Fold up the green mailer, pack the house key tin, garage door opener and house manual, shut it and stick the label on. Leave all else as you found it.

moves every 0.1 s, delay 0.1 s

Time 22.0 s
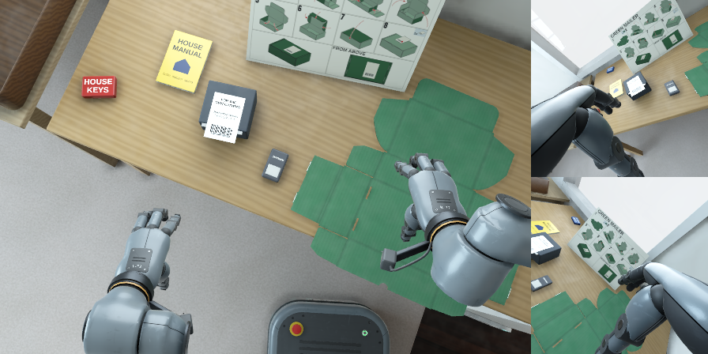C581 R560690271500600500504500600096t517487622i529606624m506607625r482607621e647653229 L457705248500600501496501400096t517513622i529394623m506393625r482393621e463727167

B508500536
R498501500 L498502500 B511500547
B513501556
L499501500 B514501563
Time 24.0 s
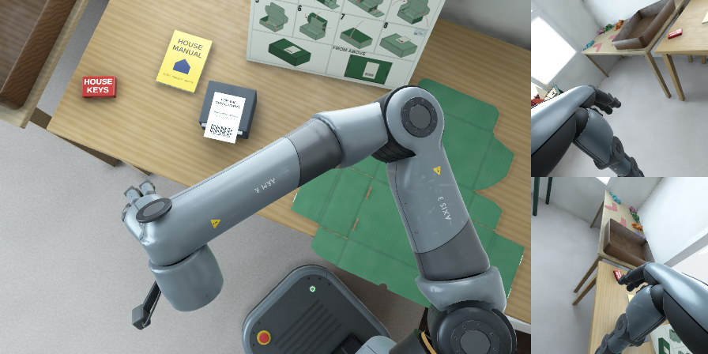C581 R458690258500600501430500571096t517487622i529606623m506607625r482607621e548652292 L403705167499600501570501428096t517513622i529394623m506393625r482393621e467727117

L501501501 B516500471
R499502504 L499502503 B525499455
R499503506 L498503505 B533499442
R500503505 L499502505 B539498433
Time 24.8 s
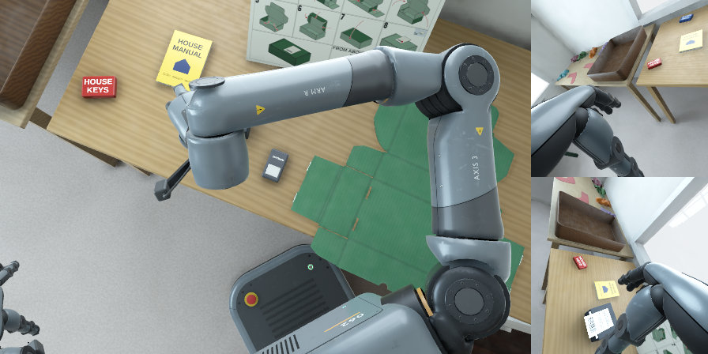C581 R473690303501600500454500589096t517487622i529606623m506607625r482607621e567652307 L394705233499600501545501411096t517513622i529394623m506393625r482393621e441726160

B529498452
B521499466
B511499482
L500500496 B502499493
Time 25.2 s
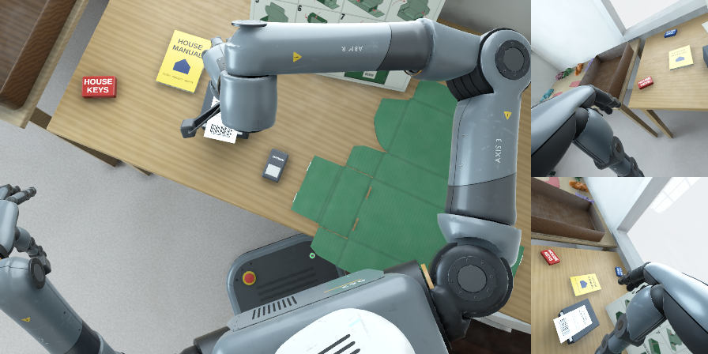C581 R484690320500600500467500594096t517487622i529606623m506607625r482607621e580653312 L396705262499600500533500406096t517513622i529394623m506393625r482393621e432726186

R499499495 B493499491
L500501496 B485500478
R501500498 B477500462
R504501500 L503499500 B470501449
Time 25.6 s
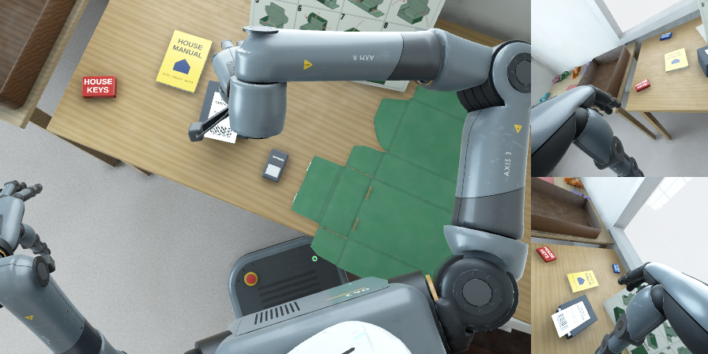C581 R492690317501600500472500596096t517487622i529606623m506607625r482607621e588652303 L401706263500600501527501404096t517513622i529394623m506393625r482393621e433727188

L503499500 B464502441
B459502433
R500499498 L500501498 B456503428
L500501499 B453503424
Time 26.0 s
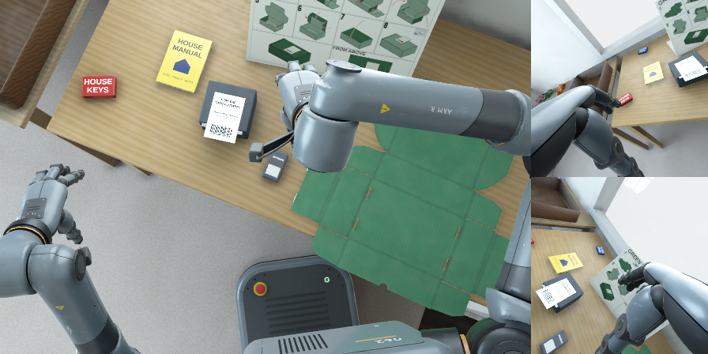C581 R520690304501600500491500600096t517487622i529606623m506607625r482607621e611653273 L420705269500600501509501400096t517513622i529394623m506393625r482393621e437726190

B451504421
B451504422
B453504425
B455503430
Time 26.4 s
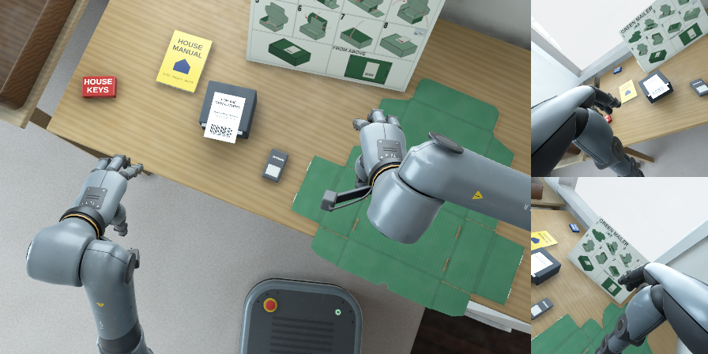C581 R547689286500600500512500599096t517487622i529606623m506607625r482607621e627652242 L442705272500600501488501401096t517513622i529394623m506393625r482393621e440726191

L498502500 B460503437
B464502444
L499502501 B470502454
B477501465
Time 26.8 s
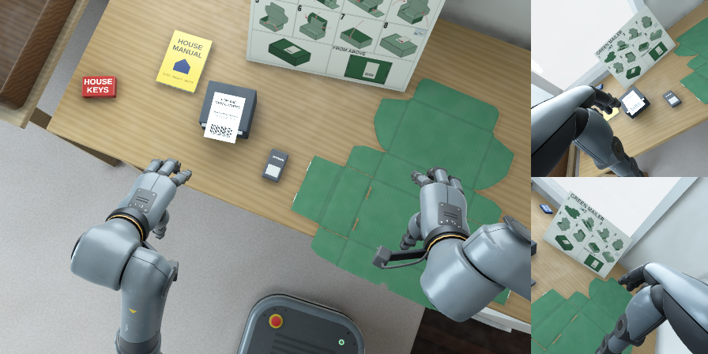C581 R566689264500600500530500595096t517487622i529606623m506607625r482607621e637652204 L460705270500600501469501405096t517513622i529394623m506393625r482393621e444726191

R499502501 L499502501 B484501476
B492501489
R498502503 L498502502
L499502502
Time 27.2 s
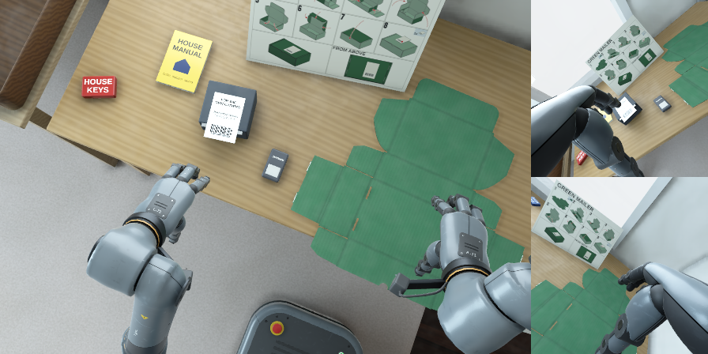C581 R571689255501600500536500593096t517487622i529606623m506607625r482607621e639653188 L466705268500600501464501407096t517513622i529394623m506393625r482393621e446726190

hold
hold
hold
hold
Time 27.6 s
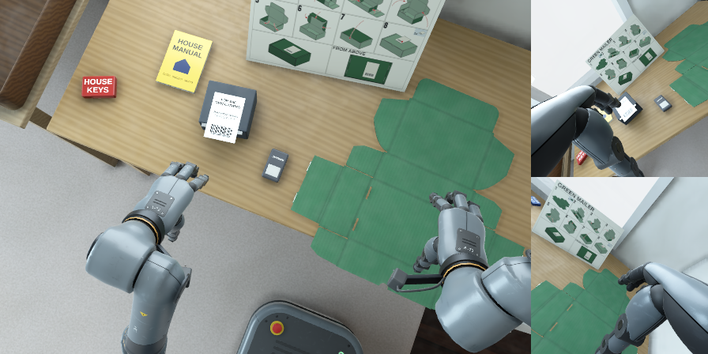C581 R571689256501600500536500593096t517487622i529606623m506607625r482607621e639652188 L466705269500600501464501407096t517513622i529394623m506393625r482393621e445726190

hold
B500500500
Lt507496501i500497499m500499500
Lt537474501i501488494m500491498r500496499
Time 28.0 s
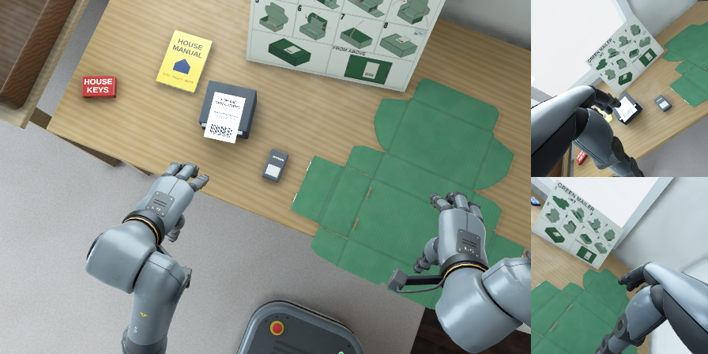C581 R571690256501600500536500593096t517487622i529606623m506607625r482607621e639652188 L466705269500600501464501407096t517513622i529394623m506393625r482393621e445726190

Lt558444488i503473483m500475493r499487495
Lt550419468i504469476m500467487r497473485
Lt511413454i503476481m500470484r497470480
Lt483436463m500479484
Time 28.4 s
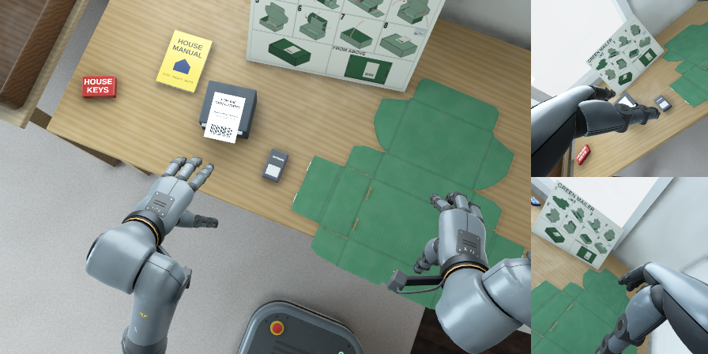C581 R571689256501600500536500593096t517487622i529606623m506607625r482607621e639652188 L466705269500600501464501407064t582446603i532367607m506363615r480372612e445726190

Lr499490491
Li500499499m500494494r500496495
Lt493496498i500499499
Rt507504502i500503499m500501500
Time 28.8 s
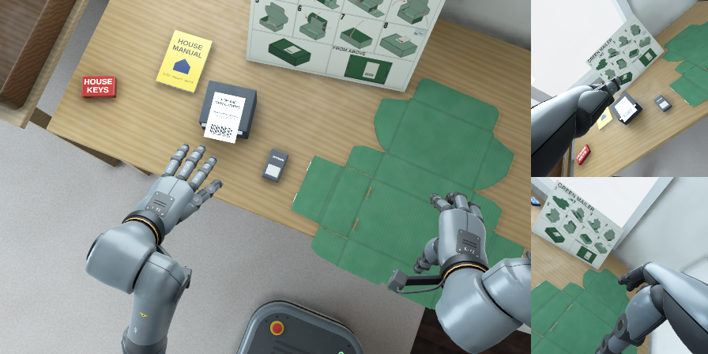C581 R571689256501600500536500593096t517487622i529606623m506607625r482607621e639652188 L466705269500600501464501407028t560398575i533360600m506347602r478357598e445726190

Rt537526501i501512494m500509498r500504499
Rt558557488i503527483m500525493r499513495 Li500499499
Rt550581467i504531476m500533487r497527485
Rt511587454i503524481m500529484r497530480
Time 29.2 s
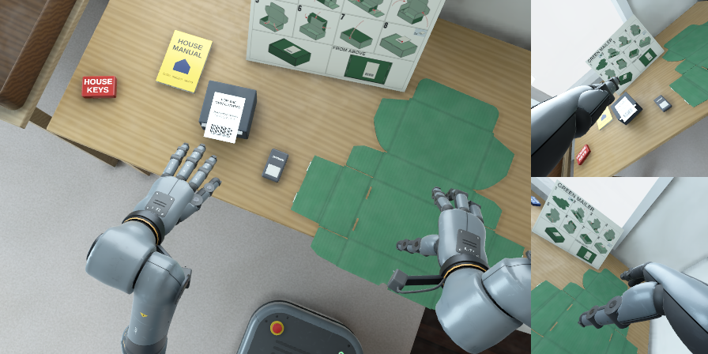C581 R571689256501600500536500593083t567524618i531622615m506625621r481616618e639652188 L466705269500600501464501407027t558397574i533359599m506347601r478356597e445726190

Rt483564463m500521484 Li500499499
Rm500512489r499510491
Ri500501499r499505495
Rt493504498i500501499 Li500499499
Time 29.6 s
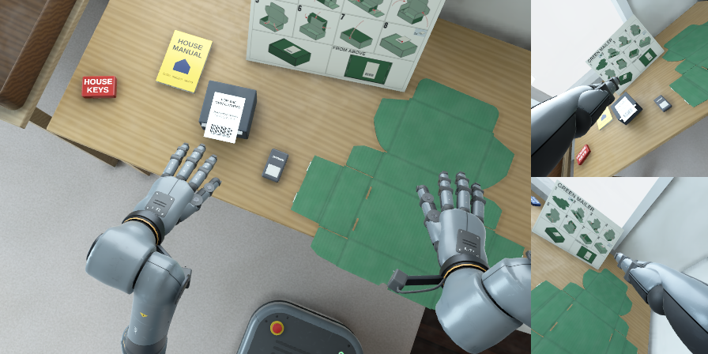C581 R571689256501600500536500593029t562601575i533640600m506652603r478642599e639652188 L466705269500600501464501407028t558397574i533358598m506347601r478356597e445726190

Rt499501499
R497503499499500502500t499501500
R492506498499501506500t499500500i500501499r500500499
R487508496498502509500t499500500
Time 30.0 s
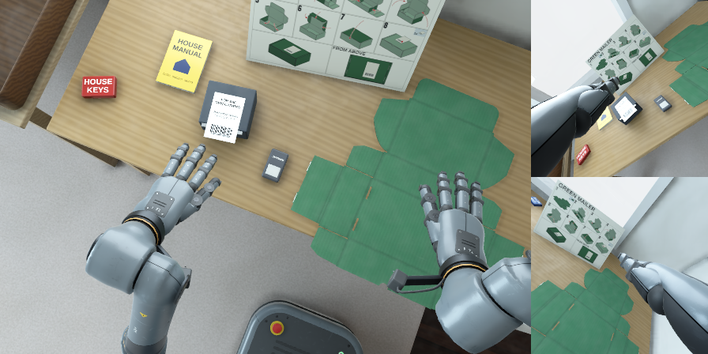C581 R570690256498600499536501593028t560603574i533641599m506653602r478645597e639653188 L466705269500600501464501407028t558397574i533357597m506347601r478356597e445726190

R482510495496503513500t497501500r500499500
R477512493495505517500t494502500i500501498
R473513492493506521500t498501500
R469511490491507524500t501500500i500500499r500501500
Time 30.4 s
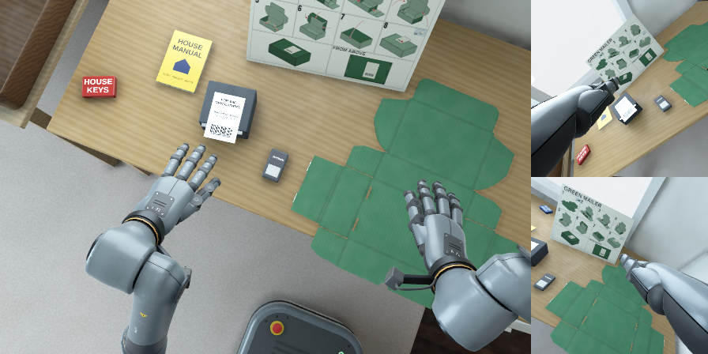C581 R560694253477597494540516590026t556604574i533641599m506653602r478644597e638658189 L466705269500600501464501407028t558397574i533357597m506347601r478356597e445726190

R465509488489510527500t501500500i500499500
R463506487487512530500t501500500
R463501487484514533500t501500500i500504495
R463495488480516536500t499500500e493541496
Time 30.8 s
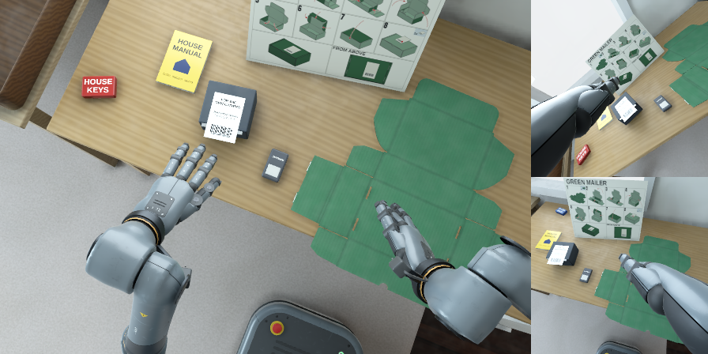C581 R543696247437576484540549578025t558603574i533637603m506653602r478645597e637670190 L466705269500600501464501407028t558397574i533357597m506347601r478356597e445726190

R466489489476518538500t499500500e491544494
R471483493472520540500t497501500e490545490
R478478497468522542500t498501500e488546486
R488474503463522543500t499500500e485547482
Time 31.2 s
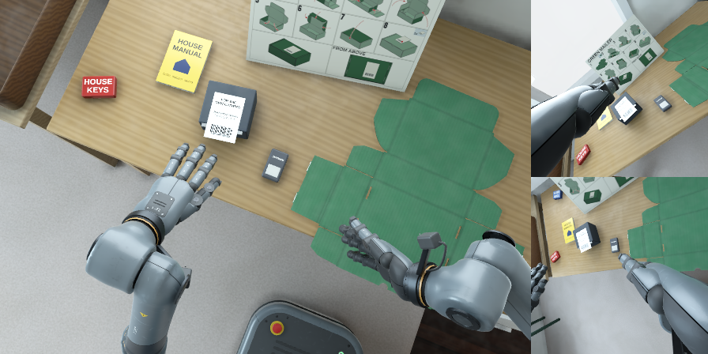C581 R528688244403522489516590541026t558603574i533640600m506653602r478645597e633689187 L466705269500600501464501407028t558397574i533357597m506347601r478356597e445727190

R500471509459522545500t502499500e482547478
R513470516454521548500t501500500i500499500e479547474
R526465523450520553500i500503496
R537457528452519557500e476537474
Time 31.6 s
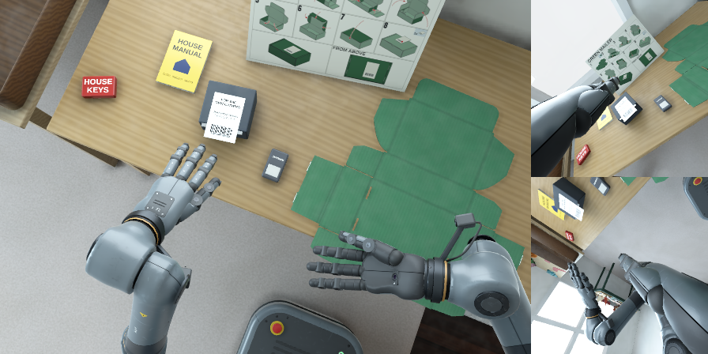C581 R532670252419454537444579475026t559603574i533638602m506653602r478645597e623714174 L466705269500600501464501407028t558397574i533357597m506347601r478356597e445726190

R542452528460516555500e479526480
R544454525467513551500e483517487
R545460522471511548500e487512492
R548470521471509547500i500499500e488510494
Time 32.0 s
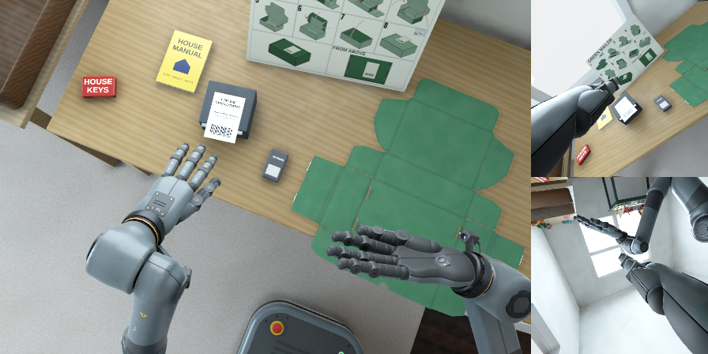C581 R552649265474445579405498468027t559603574i533640600m506653602r478645597e616723167 L466705269500600501464501407028t558397574i533357597m506347601r478356597e445726190

R551482520470506547500e488509494
R551495518470504548500i500503496e487508494
R547507516470503548500
R542518514470501547500
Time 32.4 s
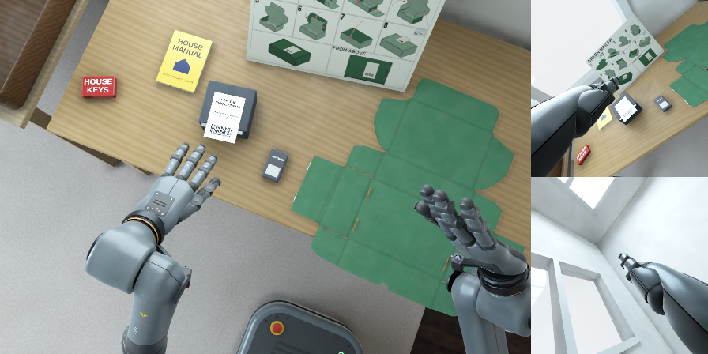C581 R573647274505477597426434488026t559603574i533638602m506653602r478645597e612726165 L466705269500600501464501407028t558397574i533357597m506347601r478356597e445726190

R536528511470500546500
R529535508471500544500
R524540504471500541500
R521542500472501537500e493503497
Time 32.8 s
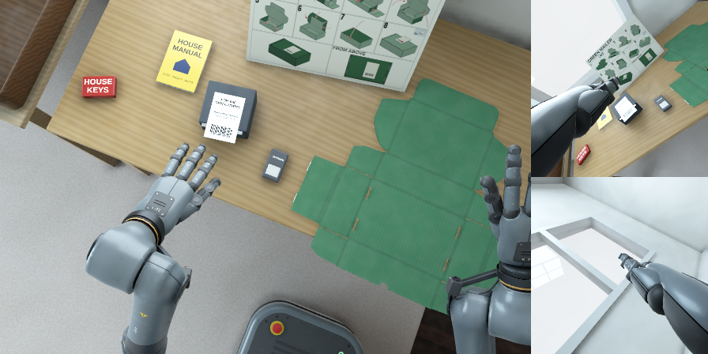C581 R588661279502528596485405528026t559603574i533640601m506653602r478645597e606730161 L466705269500600501464501407028t558397574i533357597m506347601r478356597e445726190

R520542497473504531500e497501499
R521540495473505524500e499499502
R524540492474505519500e502498503
R524539488475505514500e505498503
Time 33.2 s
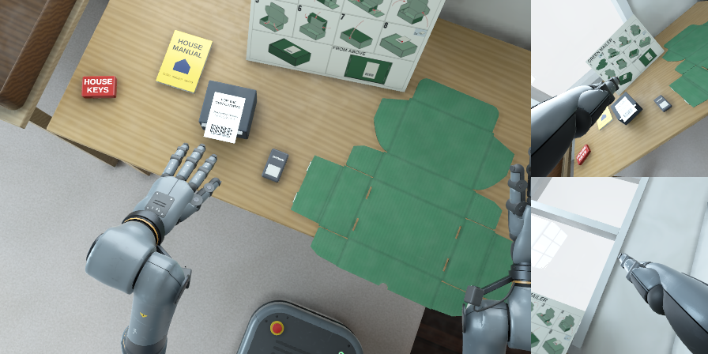C581 R598683276485565574529431566026t559603574i533640601m506653602r478645597e604731159 L466705269500600501464501407028t558397574i533357597m506347601r478356597e445726190

R525541485475505509500e506498503
R525544482475504504500e505498501
R526551477473503500500e504499497
R526557472472501497500e503501494
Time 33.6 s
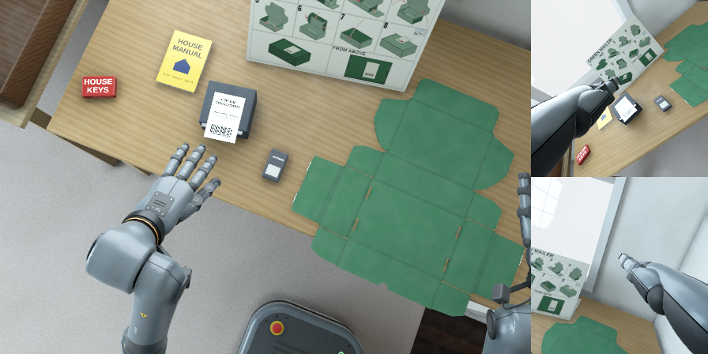C581 R608700269483585550538459583026t559603574i533640601m506653602r478645597e605731159 L466705269500600501464501407028t558397574i533357597m506347601r478356597e445727190

R526561468472498495500e502502491
R525561464472496494500e502503489
R523555463474494494500e502502489
R518547466478494495500e501502490
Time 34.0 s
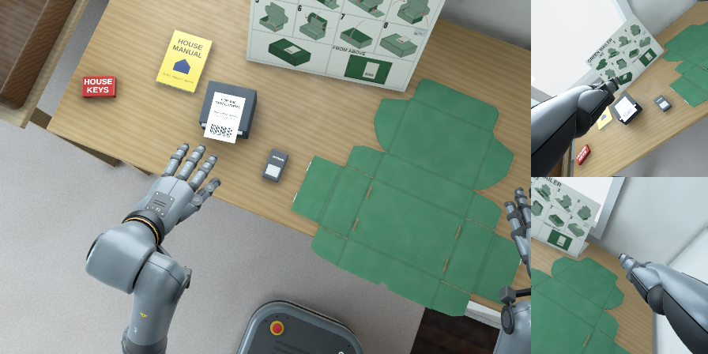C581 R621729251490599506532497595026t559603574i533640601m506653602r478645597e606733152 L466705269500600501464501407028t558397574i533357597m506347601r478356597e445726190

R514538470482494497500e500502492
R510529475486495498500e500501494
R507521481489496498500e501501496
R505514487493497499500e501500498
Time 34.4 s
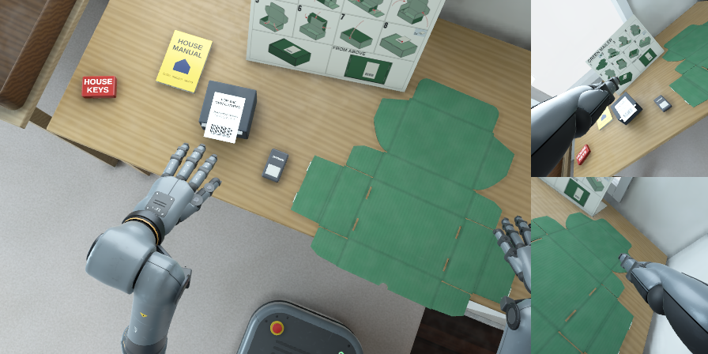C581 R626742239494598483525518595026t559603574i533640601m506653602r478645597e605734148 L466705269500600501464501407028t558397574i533357597m506347601r478356597e445726190

R503508493496498500500
hold
hold
hold
hold
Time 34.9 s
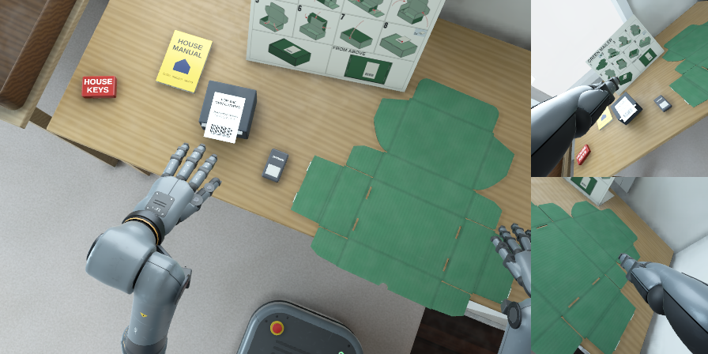C581 R627744237495598480523521595026t559603574i533640601m506653602r478645597e606734148 L466705269500600501464501407028t558397574i533357597m506347601r478356597e445726190

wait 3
R503506500 L515513504499501501500e486492495
R506510500 L531525507498503501500e475486491
R507511500 L536530507497503501500e483489497
R507510501 L537530508497503501500
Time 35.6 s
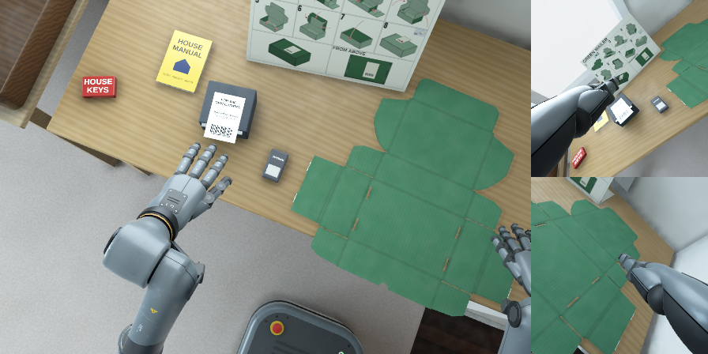C581 R628746237495598480523521595026t559603574i533640601m506653602r478645597e606734147 L472710270499600499462499408028t558397574i533357597m506347601r478356597e440724187

R508510501 L538530509498504501500
R508511501 L537530509498504501500
R507510501 L537530508497503501500
R507510501 L537529508498503501500
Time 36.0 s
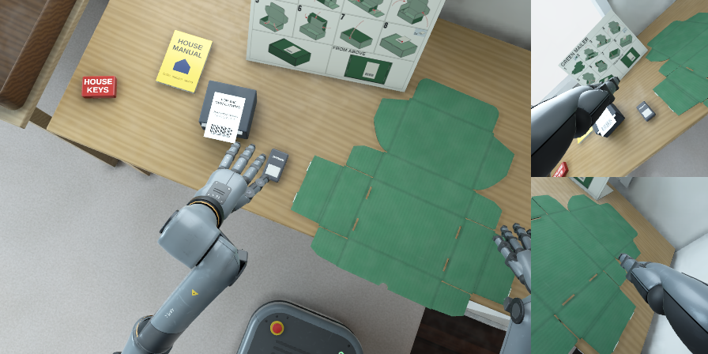C581 R631750238495598480523521595026t559603574i533640601m506653602r478645597e606734146 L488723274497600495457494410028t558397574i533357597m506347601r478356597e441723190

R507510500 L537529508498503501500
R507510500 L536529508497503501500
R507510501 L536529508498504501500
R507510501500501499500 L536529508498504501500
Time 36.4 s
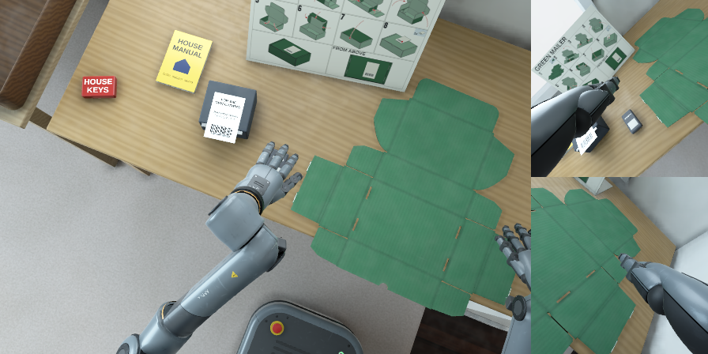C581 R635754238495598480523521595026t559603574i533640601m506653602r478645597e607734145 L506737278494599490453488413028t558397574i533357597m506347601r478356597e448725199

R507510501 L537529508498503501500
R507510501 L537529509498503501500
R507511501 L537530509497503501500
R507511500 L536529508497503501500
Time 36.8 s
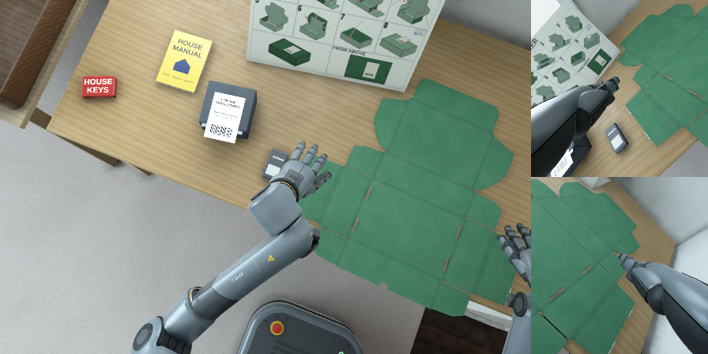C581 R637758239495598479524521595026t559603574i533640601m506653602r478645597e608733145 L520748282491599487449484415028t558397574i533357597m506347601r478356597e455726204

R507510500 L536529508498503501500
R507509500 L534527508498503501500
R505506500 L521517505499502500500
hold
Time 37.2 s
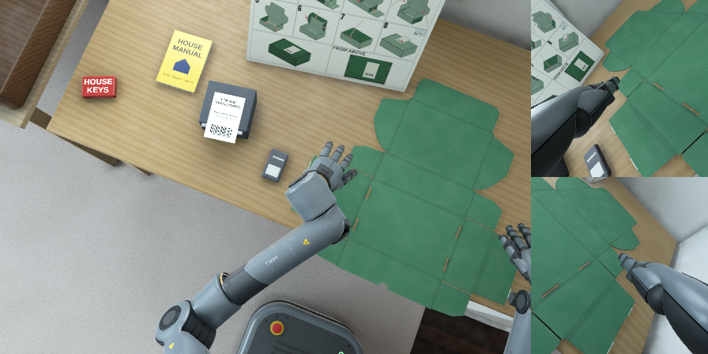C581 R640762239495598480524521595026t559603574i533640601m506653602r478645597e609733145 L535760285488598482446479419028t558397574i533357597m506347601r478356597e466726211

R499500500
L499500499
hold
hold
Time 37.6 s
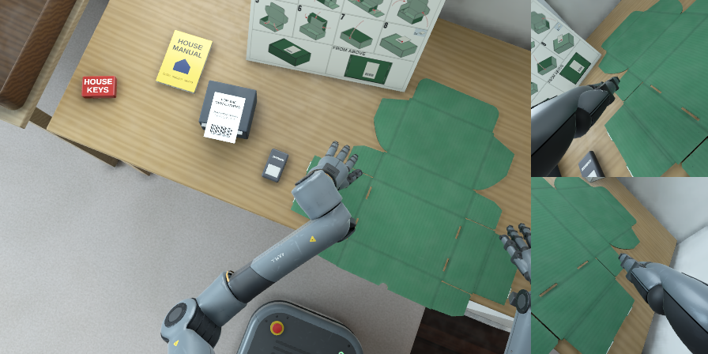C581 R641762239495598480524521595026t559603574i533640601m506653602r478645597e609733145 L537761286489598483445479419028t558397574i533357597m506347601r478356597e467726212

R501502500 L501502500
hold
R500501500
hold
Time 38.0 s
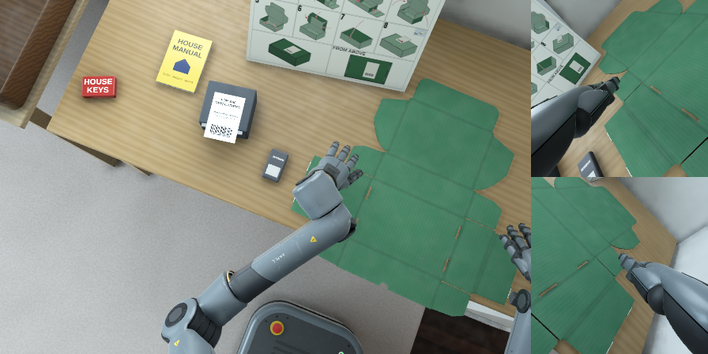C581 R641762239495598480524521595026t559603574i533640601m506653602r478645597e609733145 L537761286489598483445479419028t558397574i533357597m506347601r478356597e467726212

hold
R500521500 L499522501
R499540500 L498540501
R499540499 L498540500
R499530499 L498530499
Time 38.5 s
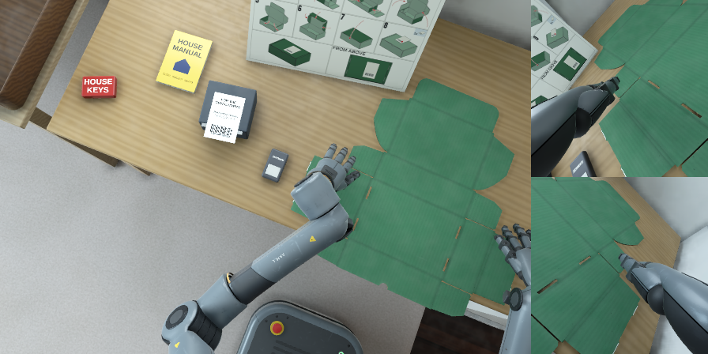C581 R641770239495598479524521595026t559603574i533640601m506653601r478645597e608734144 L537770286489598483446479419028t558397574i533357597m506347601r478356597e467727210

R498522498 L498522498
R498515497 L498516498
R499508498 L499509498m500499499
Ri500503496 Lm500500499
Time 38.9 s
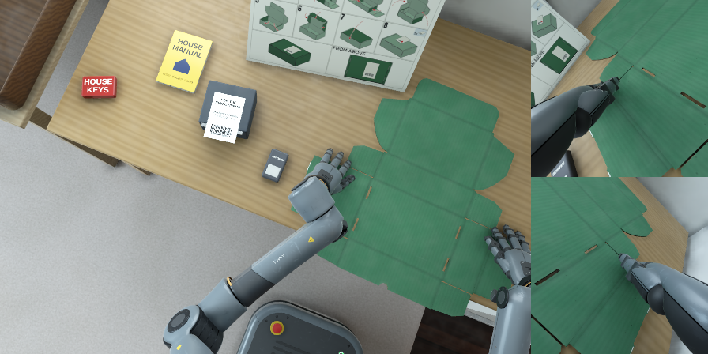C581 R640780238496598481524520595027t559603574i533640600m506654600r478645597e606734142 L536779286489598483445480419029t558397574i533357597m506345600r478356597e468729208

R500506500499500501500i500503496
Ri500503496m500498503 Lm500502502
Ri500503495 L500504500m500502502
R499504499i500503495m500497503 L501504499m500501501
